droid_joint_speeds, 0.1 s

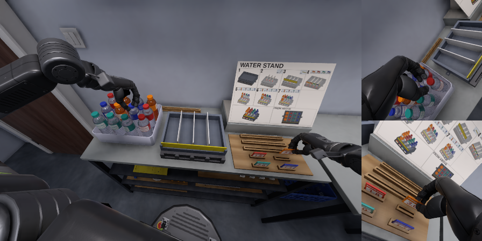R joints 38 71 -42 111 55 -49 27, 493 -339 106, 13 3 -99, 97 22 14, 0, tips 15 39 124, 24 54 125, 6 54 125, -10 41 58, -21 40 52. L joints 111 88 -86 131 86 -75 33, 369 322 282, 0 0 -100, -98 20 0, 15, tips 15 -32 125, 24 -62 125, 7 -62 126, -10 -40 66, -21 -39 59. Torso joints 277. Base. Head 19 45. Camera 94 26 586, 63 23 -74, 32 -95 -2

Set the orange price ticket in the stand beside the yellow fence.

[-0.07, -0.19, 0.00, 0.63, -0.61, -0.43, 0.72, 1.00, 0.000, 0.000, 0.000, 0.000, 0.000, 0.000, 0.000, 0.000, 0.000, 0.000, 0.000, 0.000, 0.000, 0.000, 0.000, 0.00, 0.00, 0.00, 0.00, 0.00, 0.00, 0.00, 0.85, 0.000, 0.000, 0.000, 0.000, 0.000, 0.000, 0.000, 0.000, 0.000, 0.000, 0.000, 0.000, 0.000, 0.000, 0.000, 0.000, 0.000, 0.000, 0.00, 0.00, 0.00]
